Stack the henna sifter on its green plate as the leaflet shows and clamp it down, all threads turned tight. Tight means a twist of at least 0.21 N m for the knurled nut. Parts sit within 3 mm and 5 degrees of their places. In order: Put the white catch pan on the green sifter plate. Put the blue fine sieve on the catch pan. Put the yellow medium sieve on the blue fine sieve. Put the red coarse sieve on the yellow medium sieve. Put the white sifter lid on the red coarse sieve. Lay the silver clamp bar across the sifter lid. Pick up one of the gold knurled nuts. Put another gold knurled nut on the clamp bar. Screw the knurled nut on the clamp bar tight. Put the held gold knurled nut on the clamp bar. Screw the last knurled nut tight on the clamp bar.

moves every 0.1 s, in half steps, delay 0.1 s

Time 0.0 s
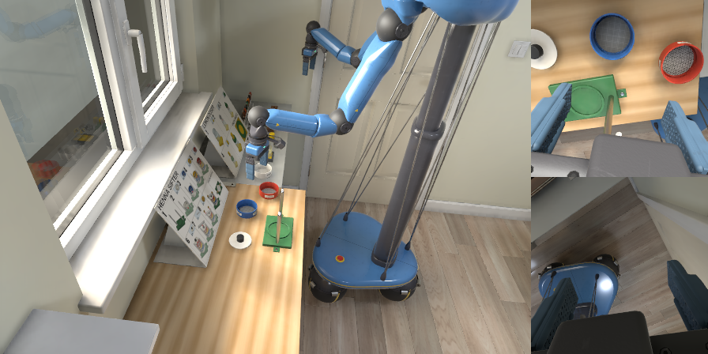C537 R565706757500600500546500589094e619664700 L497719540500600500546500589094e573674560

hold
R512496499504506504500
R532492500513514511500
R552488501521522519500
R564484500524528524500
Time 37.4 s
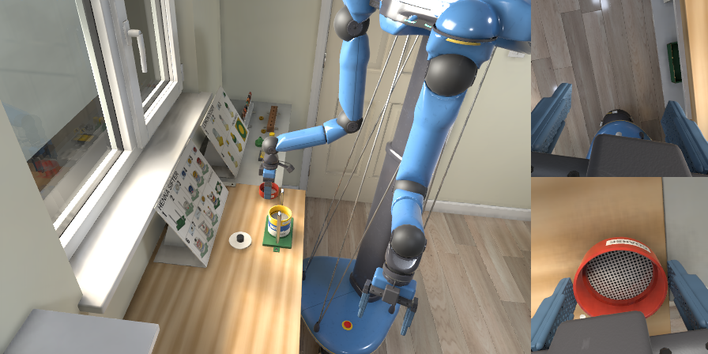C537 R510768570499600500512500599094e584678571 L576715381488595471411503545094e611680470

hold
R502498500500500500478
hold
R500500500
hold
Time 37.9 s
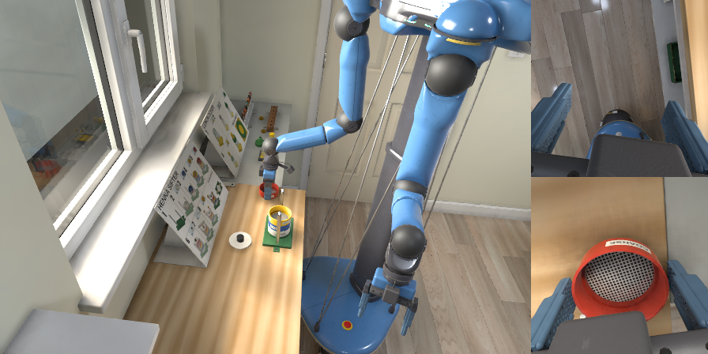C537 R510769570499600500512500599087e584678571 L576715381488595471411503545094e611680470

hold
hold
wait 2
R500472500
R498442496502500500500
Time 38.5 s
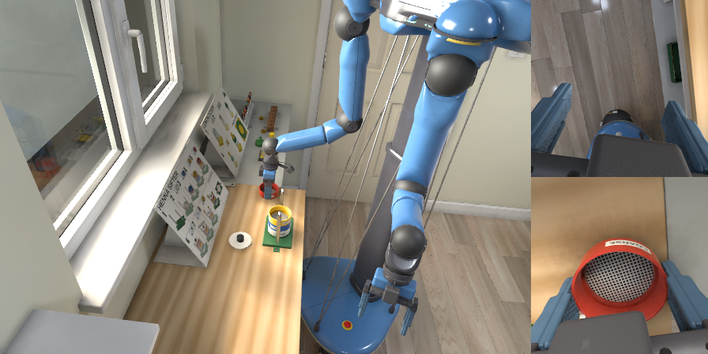C537 R510768569499600500512500599084e585678571 L576715381488595471411503545094e611680470

R493420486504496502500
R488408475504492502500
R484406465504478502500
R479410455504466500500
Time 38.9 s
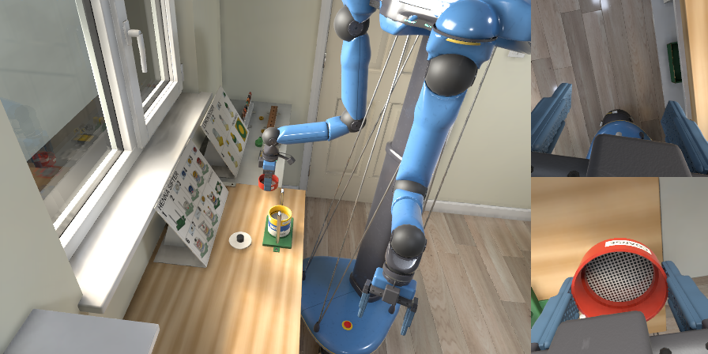C537 R508750566498600503507498600084e588678573 L576715381488595471411503545094e611680470

R478414445502462500500
R482418437502460498500
R491428428502460498500
R501438420502460498500
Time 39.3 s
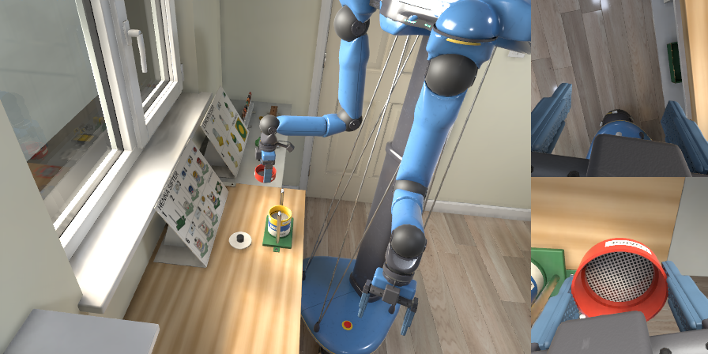C537 R505733555497600504481495598084e584678575 L576715381488595471411503545094e611680470

R516450413500460498500
R532460410498460496500
R542466409498460496500
R544470409498462496500
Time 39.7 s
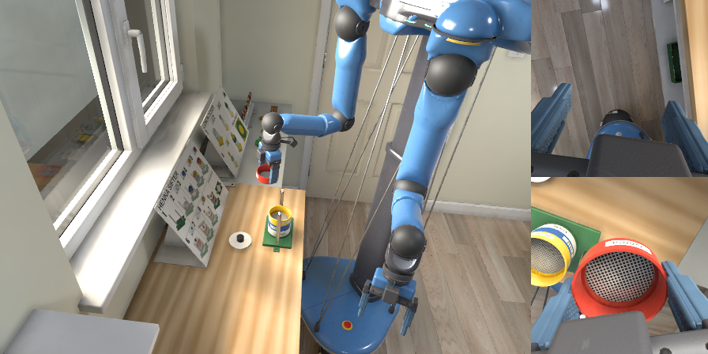C537 R508722537497600504453495588084e577679575 L576715381488595471411503545094e611680470

R542476411496462496500
R537486415496464496500
R528508434496474496500
R519532453496484496500
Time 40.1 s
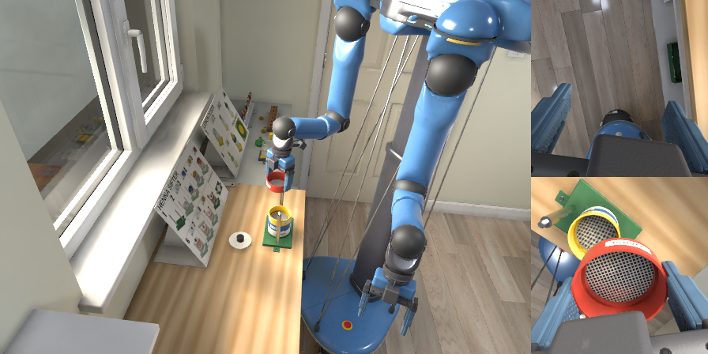C537 R517717518498600502430497572084e572680572 L576715381488595471411503545094e611680470

R508560475
R501576492
R502570500498498500500
R502552502
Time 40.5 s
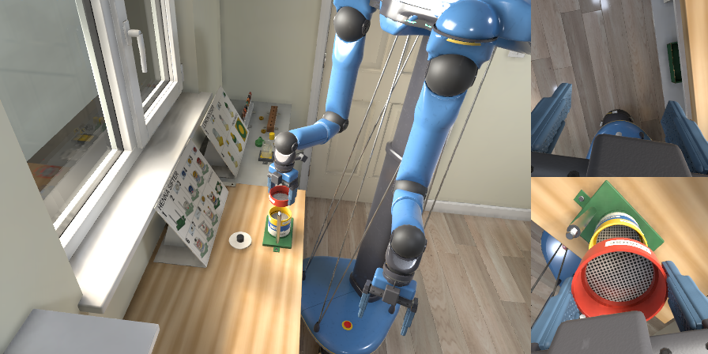C537 R519729511500600500426500567084e571680572 L576715381488595471411503545094e611680470

R500528500
R500508500
hold
hold
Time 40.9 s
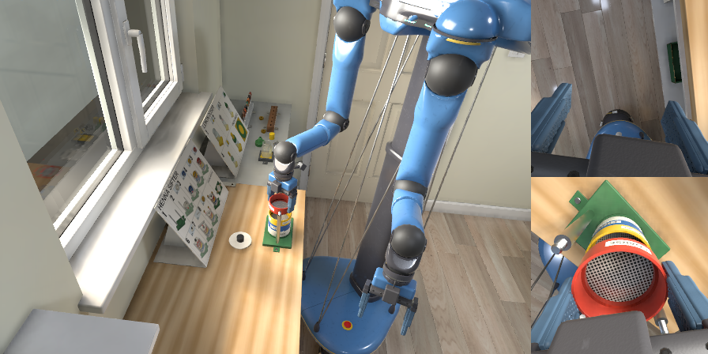C537 R519736511499600500425500566084e572680573 L576715381488595471411503545094e611680470

R502518500
R502536500
R502534500
R500522500
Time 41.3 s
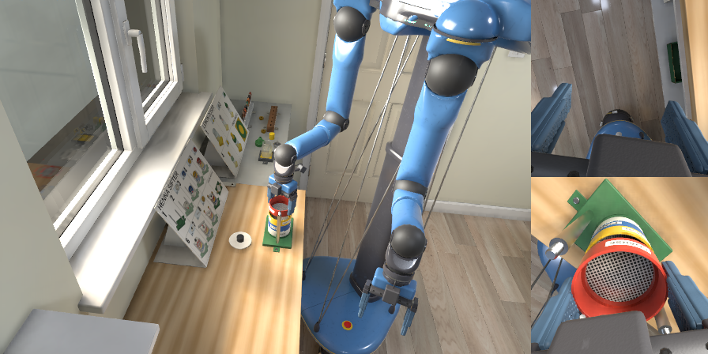C537 R520741511500600500425500566084e572680573 L576715381488595471411503545094e611680470

R500516500
R500512500
R500508500
hold
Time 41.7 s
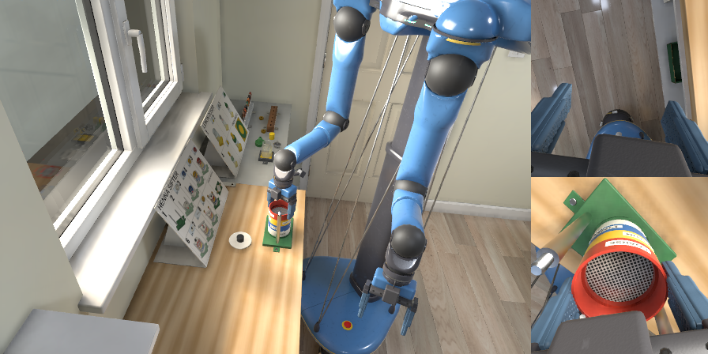C537 R520744511500600500425500566084e571679572 L576715381488595471411503545094e611679470

hold
hold
R500502500500500500510
hold
hold
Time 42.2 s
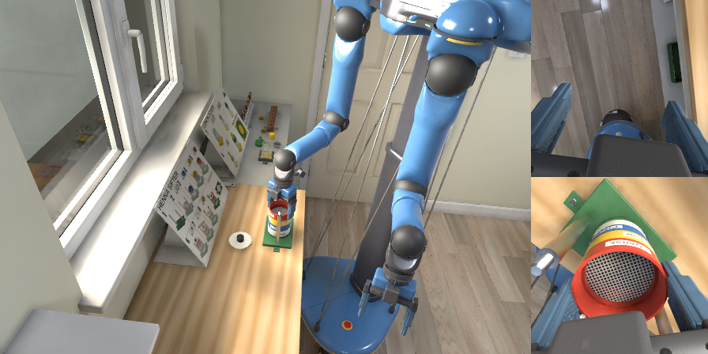C537 R520744511500600499425500566084e571680572 L576715381488595471411503545094e611680470

hold
hold
hold
R500496500
R500492500
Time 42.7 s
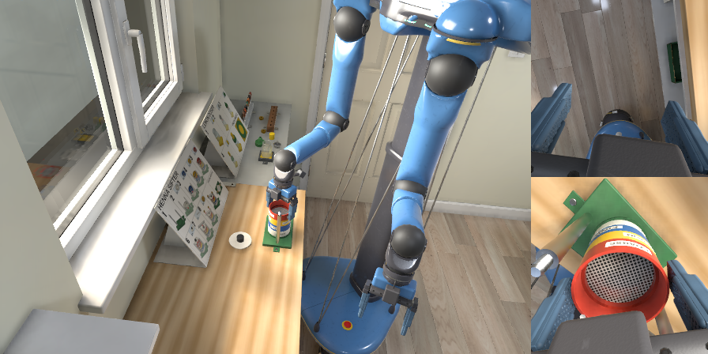C537 R520744511500600499425500566094e571680572 L576715381488595471411503545094e611680470

R500470500
R500444502
R500420500
R498410500500502500460
